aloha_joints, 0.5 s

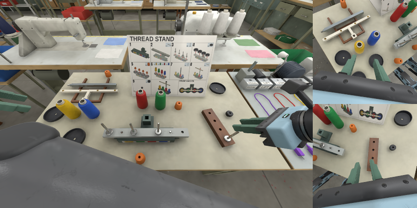R joints 113 67 -71 139 -97 72 24, 428 -196 915, 34 37 -87, 74 -67 0, 28. L joints 144 127 -84 132 -74 88 -21, 279 494 954, 44 -22 -87, -47 -88 -1, 50. Torso joints 328. Base. Head 17 53. Camera 210 21 1220, 57 17 -80, 29 -96 0
[2.507, 2.220, -1.467, 2.298, -1.286, 1.534, -0.358, 0.45, 1.965, 1.177, -1.245, 2.420, -1.701, 1.253, 0.423, 0.26, 0.328, 0.000, 0.000, 0.000, 0.295, 0.927]

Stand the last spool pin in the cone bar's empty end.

[2.506, 2.220, -1.469, 2.299, -1.288, 1.533, -0.358, 0.45, 1.907, 1.253, -1.263, 2.404, -1.723, 1.189, 0.338, 0.26, 0.329, 0.000, 0.000, 0.000, 0.295, 0.927]
